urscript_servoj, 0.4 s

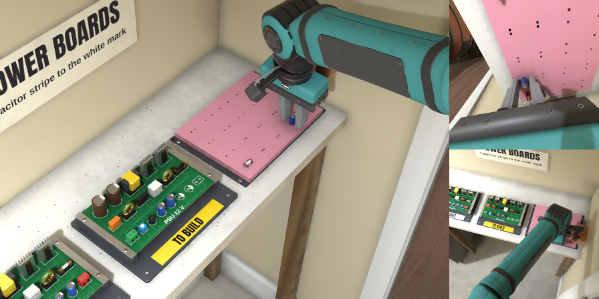R joints 12 9 103 -9 64 74, 717 -176 17, 2 -16 -99, 99 14 0, 22. Camera 173 539 873, 48 -48 -73, -68 -73 3
servoj([0.2132, 0.1579, 1.8038, -0.1646, 1.1234, 1.2865])
rq_move(204)

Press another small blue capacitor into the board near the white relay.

servoj([0.2136, 0.1569, 1.8013, -0.1637, 1.1280, 1.2852])
rq_move(255)
